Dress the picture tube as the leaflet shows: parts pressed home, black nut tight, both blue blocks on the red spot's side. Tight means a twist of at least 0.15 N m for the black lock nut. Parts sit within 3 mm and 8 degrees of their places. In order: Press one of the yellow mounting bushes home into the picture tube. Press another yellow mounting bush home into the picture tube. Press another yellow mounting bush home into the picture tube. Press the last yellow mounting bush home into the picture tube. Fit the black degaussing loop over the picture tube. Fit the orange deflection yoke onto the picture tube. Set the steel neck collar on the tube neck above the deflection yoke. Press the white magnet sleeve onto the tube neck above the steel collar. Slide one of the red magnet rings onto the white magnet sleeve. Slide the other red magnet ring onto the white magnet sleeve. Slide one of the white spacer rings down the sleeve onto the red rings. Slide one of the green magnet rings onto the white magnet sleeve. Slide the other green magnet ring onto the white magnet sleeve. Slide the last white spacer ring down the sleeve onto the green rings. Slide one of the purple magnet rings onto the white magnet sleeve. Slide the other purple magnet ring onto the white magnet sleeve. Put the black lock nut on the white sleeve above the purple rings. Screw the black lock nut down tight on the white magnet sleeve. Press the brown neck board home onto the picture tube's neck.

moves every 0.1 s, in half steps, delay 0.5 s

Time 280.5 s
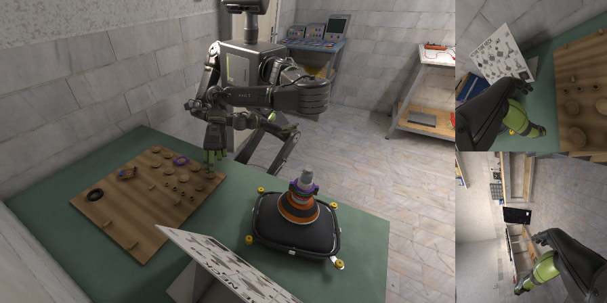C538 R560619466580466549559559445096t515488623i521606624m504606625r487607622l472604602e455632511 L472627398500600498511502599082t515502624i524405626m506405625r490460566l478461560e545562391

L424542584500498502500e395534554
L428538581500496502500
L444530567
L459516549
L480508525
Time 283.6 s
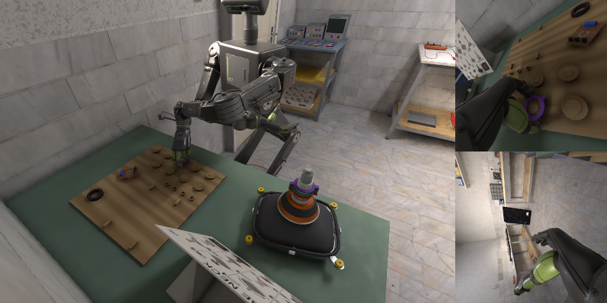C538 R560619466580466549559559445096t515488623i521606624m504606625r487607622l472604602e455632511 L439655434500600498510502600053t515488625i524420626m506420626r490460566l479461559e495581414

L534438462500506500500t501492500i500503500m500504499l501500497
L558442433500510500500t500493500i500504500r500500497l501500497e577452438
L574442422500512500500r500500497e600448435
Re498500500 L575440424500512500500r500500497l500499498e609452443
L577438430500512500500e611460455
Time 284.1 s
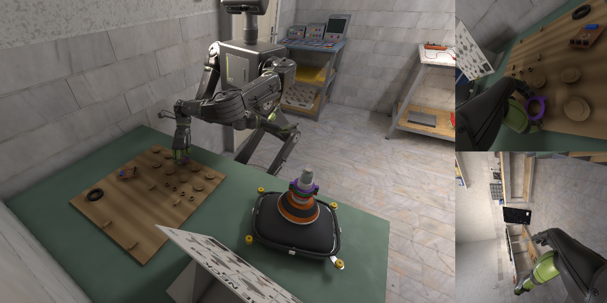C538 R560619466580466549559559445096t515488623i521606624m504606625r487607622l472604602e455632511 L440648432500600499511501599051t515487624i524421625m506421625r490460564l479461557e497578412

L572430431498512500500r499499498l500499498
L576436436498510498500
L578434436500510500500
L577434438500510500500r500499499
L579434438500508500500
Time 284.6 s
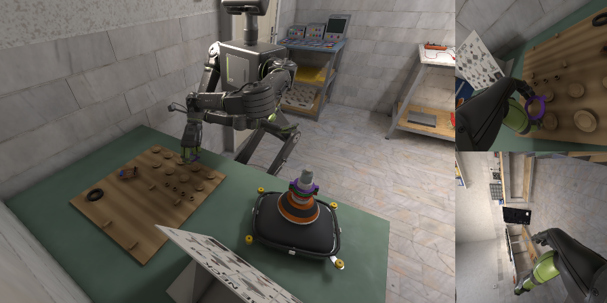C538 R561619466580466549559559445096t515488623i521606624m504606625r487607622l472604602e455631511 L460631411499600498522502598050t515487625i524422625m506422625r491460560l479460554e524565395

L581434441500508498500
L581434441498508498500
L583438441498506500500
L587440442500506500500
L589442442500506500500
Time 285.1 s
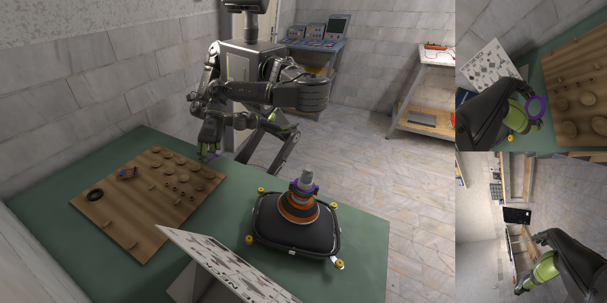C538 R561619466580466549559560445096t515488623i521606624m504606625r487607622l472604602e455631511 L479615394499600499530502595050t515487625i524422625m506422625r490459559l479460553e559560392

L589446444500506500500
L591450442498506498500
L593454440498506498500
L595460441e544534534
L597466441500504500500e534536529
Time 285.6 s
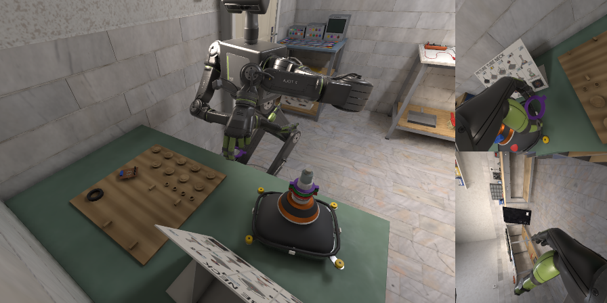C538 R561619466580466549559559445096t515488623i521606624m504606625r487607622l472604602e455631511 L506597375499600499536502593050t515487625i524422625m506422625r490459559l479460553e588566400

L597478441e528534528
L591492444498502498500e523526523
L567510457498502498500
L542522474
L518514488
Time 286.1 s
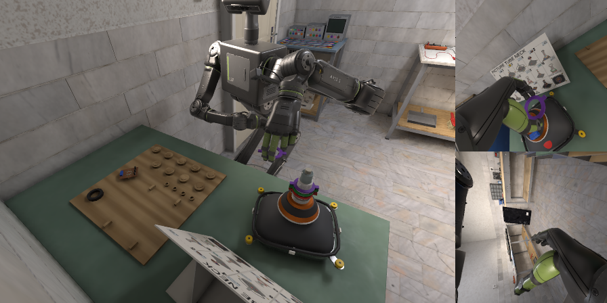C538 R561619466580466549559560445096t515488623i521606624m504606625r487607622l472604602e454632511 L532587358498600499540502591050t515487625i524422625m506422625r490459559l479460553e602575410

hold
L498498502
hold
L498500502
L498516502500502500500
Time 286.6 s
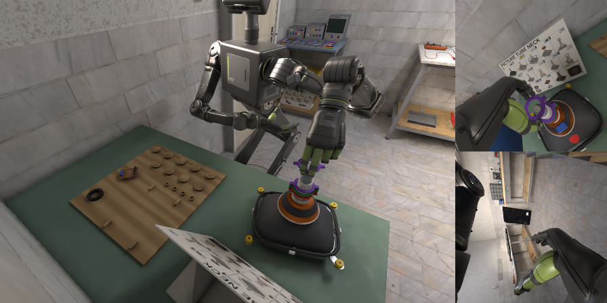C538 R561619466580466549559559445096t515488623i521606624m504606625r487607622l472604602e454632511 L546590349499600499541502591050t515487625i524422625m506422625r490459559l479460553e606580414

L498534502500504500500
L498542502
L498540502
L498524502
hold
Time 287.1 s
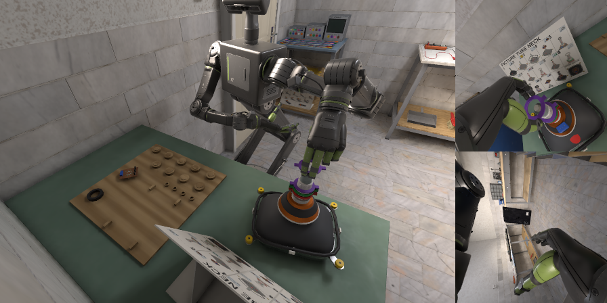C538 R561619466580466549559559445096t515488623i521606624m504606625r487607622l472604602e454632511 L546593349500600498542502591050t515487625i524422625m506422625r490459559l479460553e607580415

hold
hold
L498500502
L498506500
L500510500
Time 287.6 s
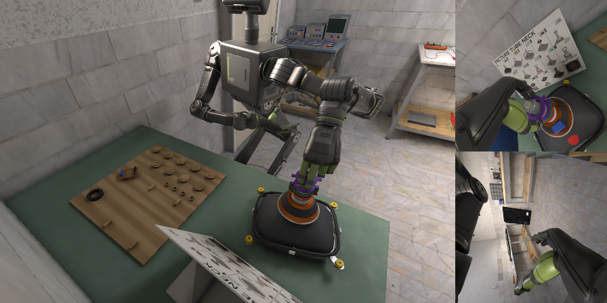C538 R561619466580466549559559445096t515488623i521606624m504606625r487607622l472604602e454632511 L546600349500600498543502590050t515487625i524422625m506422625r490459559l479460553e609582417

L500510502
hold
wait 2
L498510502
L498522502
L500516502
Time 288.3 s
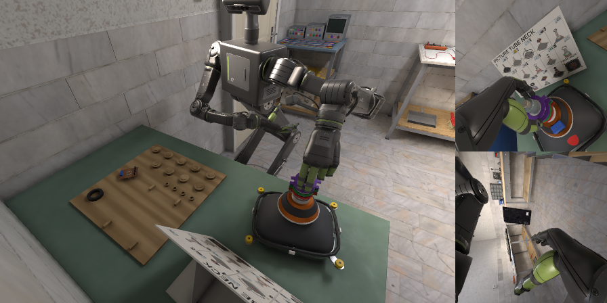C538 R561619466580466549559559445096t515488623i521606624m504606625r487607622l472604602e454632511 L546602349500600498543502590050t515487625i524422625m506422625r490459559l479460553e610582418

hold
hold
L498500502t500495500i499503500m501503500
Lt500498500i500501500m500501500e498508500
Lt500501500i500499500m500499500
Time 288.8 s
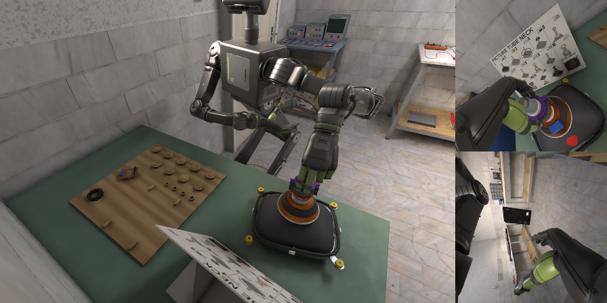C538 R561619466580466549559559445096t515488623i521606624m504606625r487607622l472604602e454632511 L546605349500600498543502590050t515487625i524422625m506422625r490459559l479460553e610583419

L500492502t500503500i500496500m499497500
L500474502t500505500i500495500m500495500
L500450502t500505500i500494500m500494500r500500502l500501502
L500424502t500503500l500501504
L498408502t500501500
L498402500r500500502l500500503
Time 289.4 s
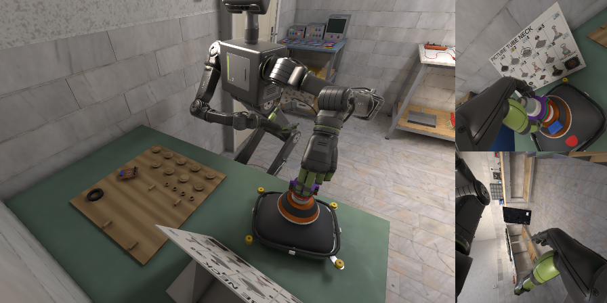C538 R561619466580466549559559445096t515488623i521606624m504606625r487607622l472604602e454631511 L546606349500600498543502590053t515488625i524421625m506421626r490459559l479460553e610584419

L500408500502498498500
L500426502t500499500r500500502l500500502
L497448504502502498500r500500502
L499472504r500500502
L500490502r500500502l501500501
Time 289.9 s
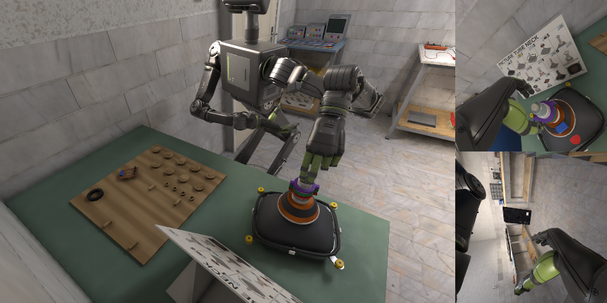C538 R561619466580466549559559445096t515488623i521606624m504606625r487607622l472604602e454631511 L546585349499600498543502590064t515493625i524414625m506414626r490459561l478461557e605578413

hold
Lr500501501
Lr500501501 B500500499
B502498492
B505495480
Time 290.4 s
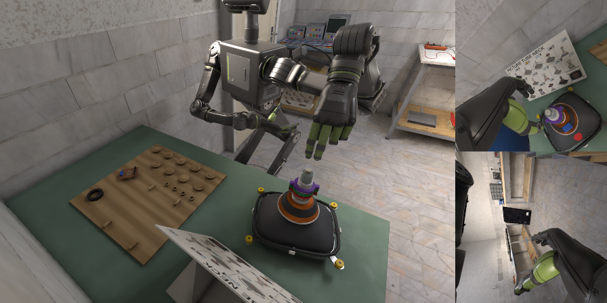C538 R561619466580466549559559445096t515488623i521606624m504606625r487607622l472604602e454631511 L546574349500600500543500590063t515492625i524414625m506414626r490459564l478461559e601573409

B508492465
B511489452
B514486442
B515484434
B516483430
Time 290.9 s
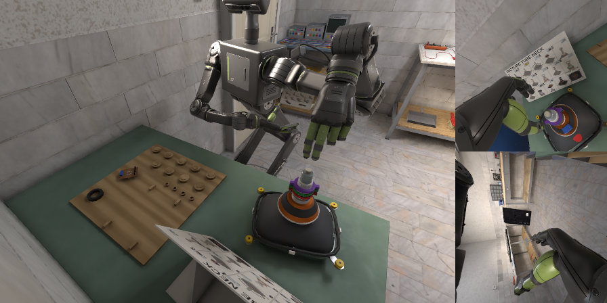C538 R559619466582466546557560443096t515488623i521606624m504606625r487607622l472604602e453631513 L541574348500600500546500589063t515492625i524414625m506414626r490460566l479461559e596573407

B516483428
B516484430
B515485434
B513486441
B511488451
